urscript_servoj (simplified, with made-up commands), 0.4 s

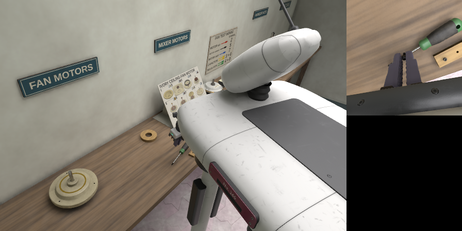R joints 75 87 -91 140 -103 83 52, 604 -13 103, 22 6 -97, 24 -97 0, 8. Torso joints 647. Base. Camera -200 433 919, 73 -38 -57, -43 -90 5
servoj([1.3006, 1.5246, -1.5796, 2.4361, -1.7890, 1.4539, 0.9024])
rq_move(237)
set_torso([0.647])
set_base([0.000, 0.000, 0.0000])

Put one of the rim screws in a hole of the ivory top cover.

servoj([1.0436, 1.4978, -1.5922, 2.4714, -1.8865, 1.4200, 0.9403])
rq_move(255)
set_torso([0.649])
